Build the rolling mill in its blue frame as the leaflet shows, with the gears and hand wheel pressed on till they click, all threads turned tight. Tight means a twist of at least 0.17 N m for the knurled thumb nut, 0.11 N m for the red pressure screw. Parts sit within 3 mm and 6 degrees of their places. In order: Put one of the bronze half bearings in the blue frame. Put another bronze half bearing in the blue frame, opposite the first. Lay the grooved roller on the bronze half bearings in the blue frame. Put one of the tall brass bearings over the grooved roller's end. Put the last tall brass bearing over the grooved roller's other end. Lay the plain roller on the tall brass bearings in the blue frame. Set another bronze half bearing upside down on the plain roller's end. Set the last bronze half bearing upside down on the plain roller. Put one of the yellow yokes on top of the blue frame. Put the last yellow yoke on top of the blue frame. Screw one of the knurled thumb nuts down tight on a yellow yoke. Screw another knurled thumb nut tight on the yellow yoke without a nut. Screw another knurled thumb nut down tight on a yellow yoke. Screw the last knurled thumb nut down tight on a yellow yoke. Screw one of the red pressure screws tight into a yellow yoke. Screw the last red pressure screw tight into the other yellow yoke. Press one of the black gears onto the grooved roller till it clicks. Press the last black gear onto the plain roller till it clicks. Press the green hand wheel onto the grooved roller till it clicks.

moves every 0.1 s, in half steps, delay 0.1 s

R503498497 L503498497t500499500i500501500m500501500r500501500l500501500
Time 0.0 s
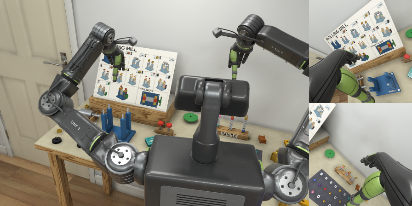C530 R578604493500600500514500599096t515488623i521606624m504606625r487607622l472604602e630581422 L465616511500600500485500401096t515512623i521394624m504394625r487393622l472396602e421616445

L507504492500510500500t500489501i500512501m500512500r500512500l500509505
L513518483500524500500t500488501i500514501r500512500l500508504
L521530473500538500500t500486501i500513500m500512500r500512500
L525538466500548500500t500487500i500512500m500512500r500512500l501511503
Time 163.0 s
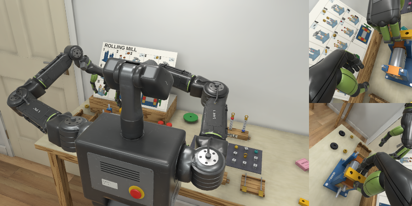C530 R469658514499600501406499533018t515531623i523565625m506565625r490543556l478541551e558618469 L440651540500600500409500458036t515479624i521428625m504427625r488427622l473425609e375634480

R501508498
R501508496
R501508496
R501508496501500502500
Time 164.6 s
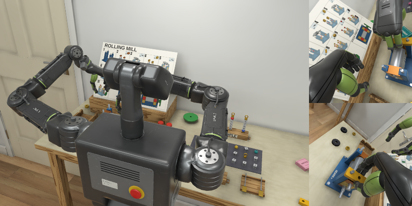C530 R469667514498600501406498533018t515531623i523565625m506565625r490543556l478541551e560624470 L440651540500600500409500458036t515479624i521428625m504427625r488427622l473425609e375634480

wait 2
Rt501512497i499493498m500494498
R502496499t500501500i500499500m500499500
Rt500498500i500502500m500502500
Rt500497500i500504500m500504500
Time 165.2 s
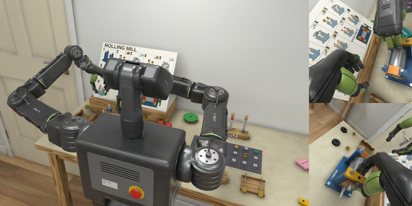C530 R469668514498600501406498533020t515530624i523565625m506565625r490543556l478541551e560624470 L440651540500600500409500458036t515479624i521428625m504427625r488427622l473425609e375634480

R501498496t500492500i500507500m500507500r500499502l500499501
Rt500491500r500497503l501497503
Rt500494500r500498506l501499505
R501496498i501501500r500499504l501500504
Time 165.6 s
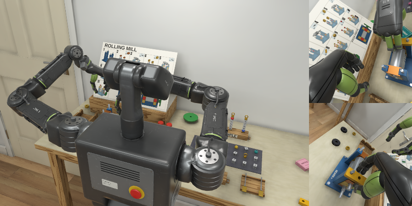C530 R469668514498600501406498533034t515523624i523572625m506572625r490542558l478540552e560624470 L440651540500600500409500458036t515479624i521428625m504427625r488427622l473425609e375634480

R501484498t500500501l500500503
R501470496r500500502e494482498
R501458496r500500502l500500502e492474498
R501454498r500500502
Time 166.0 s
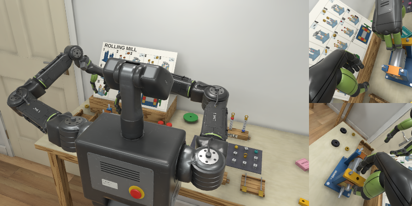C530 R469665514498600501406498533037t515521624i524573625m506573625r490540562l478539557e559622469 L440651540500600500409500458036t515479624i521428625m504427625r488427622l473425609e375635480

R501452498r500500502l501500502
R501456496r500500502
R501470496r500500502l500500501
hold
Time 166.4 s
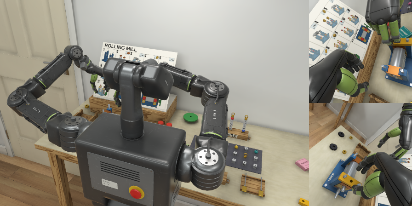C530 R469655514498600501406498533037t515521625i524573625m506573625r490540565l479539559e558618469 L440651540500600500409500458036t515479624i521428625m504427625r488427622l473425609e375634480

hold
hold
hold
R528498496500506500500
R557496492500514500500
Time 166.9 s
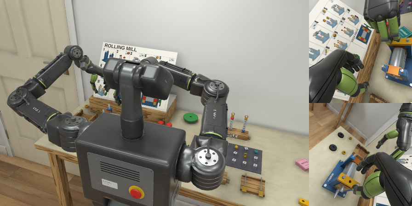C530 R470654514498600501406498533037t515521625i524573625m506573625r490540566l478539559e558617469 L440651540500600500409500458036t515479624i521428625m504427625r488427622l473425609e375634480

R584496490500522500500e571488473
R596498487500524500500e577484465
R606498488500526500500e582484456
R610496487500528500500
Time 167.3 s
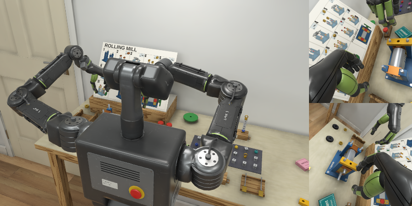C530 R488654512498600501412498548037t515521625i524573625m506573625r490540566l478539559e573615463 L440651540500600500409500458036t515479624i521428625m504427625r488427622l473425609e375635480

R611498483498528499500
R611498477498528499500
R611498473498528499500e573494432
R610498468501530498500
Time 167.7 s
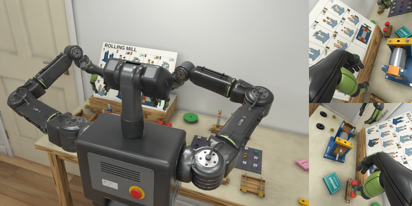C530 R511654509498600501424498565037t515521625i524573625m506573625r490540566l478539559e591614451 L440651540500600500409500458036t515479624i521428625m504427625r488427622l473425609e375635479

R606496461501530498500
R606498454498530499500
R604498452498528499500
R602498451498528499500e548508410
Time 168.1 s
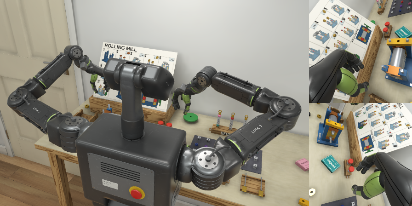C530 R534654501499600501441498581037t515521625i524573625m506573625r490540566l478539559e605614434 L440651540500600500409500458036t515479624i521428625m504427625r488427622l473425609e375635479

R601496449500530500500e541508406
R601496449500530500500e534514408
R602498447498528499500e530522407
R602498445498528499500e522524406
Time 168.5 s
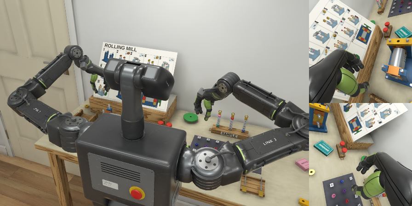C530 R556654491499600501460498592037t515521625i524573625m506573625r490540566l478539559e615617414 L440650540500600500409500458036t515479624i521428625m504427625r488427622l473425609e375635480

R601500442498530499500
R597500441498530499500
R596498439499528498500
R596498439499528498500
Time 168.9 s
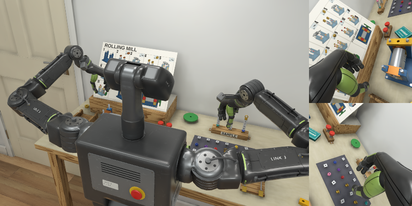C530 R578654480499600501481499598037t515521625i524573625m506573625r490540566l478539559e619623393 L440651540500600500409500458036t515479624i521428625m504427625r488427622l473425609e375635480

R594498438500528500500 L501498498
R594498436500528500500
R593502434498528499500
R591506433498528499500
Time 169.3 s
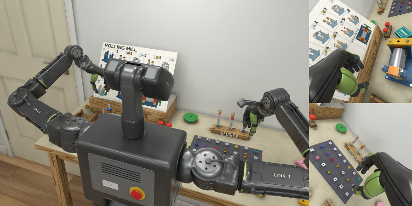C530 R598654467500600501501499600037t515521625i524573625m506573625r490540566l478539559e618631375 L440650540500600500409500458036t515479624i521428625m504427625r488427622l473425609e375635480

R588514430498528499500
R582520429499528498500
R577528425499526498500e467540436
R573536424500526500500e464542439
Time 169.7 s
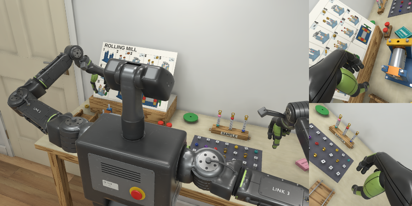C530 R617658452500600500522500598037t515521625i524573625m506573625r490540566l478539559e613638360 L440650540500600500409500458036t515479624i521428625m504427625r488427622l473425609e375635480

R569542424500524500500e461538442
R565548421498524499500e457534441
R563548421498524499500e457532449
R563548421498522499500
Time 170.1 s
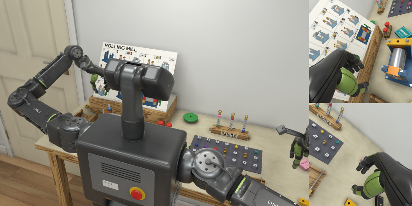C530 R632667436500600500539500592037t515521625i524573625m506573625r490540566l478539559e605647348 L440650540500600500409500458036t515479624i521428625m504427625r488427622l473425609e375635480

R560544426499520498500
R554544433498520499500
R540546449500516500500
R527548466500510500500e478518483
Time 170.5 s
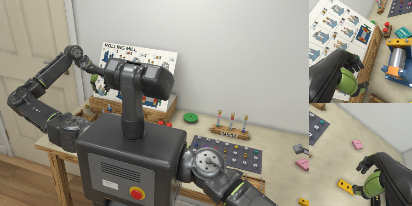C530 R644677421500600500553500585037t515521625i524573625m506573625r490540566l478539559e597651339 L440650540500600500409500458036t515479624i521428625m504427625r488427622l473425609e375634480

R511546484
R503542497
R499526502
hold
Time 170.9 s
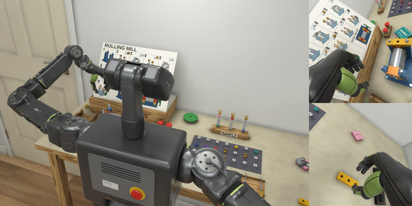C530 R647687418500600500555500583037t515521625i524573625m506573625r490540566l478539559e593654336 L440650540500600500409500458036t515479624i521428625m504427625r488427622l473425609e375635480

hold
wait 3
R499500504
hold
hold
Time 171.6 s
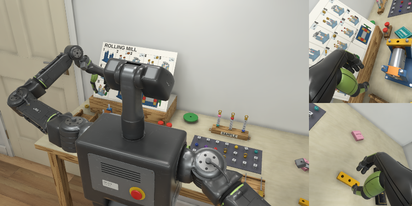C530 R647687418500600500555500583037t515521625i524573625m506573625r490540566l478539559e593653336 L440650540500600500409500458036t515479624i521428625m504427625r488427622l473425609e375635480

hold
R498518501
R495536503501502498500
R496542501e491510495
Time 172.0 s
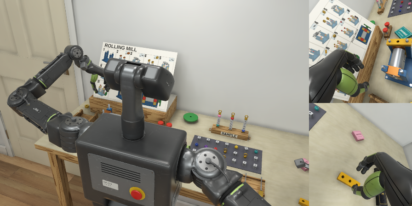C530 R647689419500600500555500583037t515521625i524573625m506573625r490540566l478539559e593653336 L440650540500600500409500458036t515479624i521428625m504427625r488427622l473425609e375635480

R498540501e494512498
R499530502e496508499
R500522500e496506499
R500516500498500499500
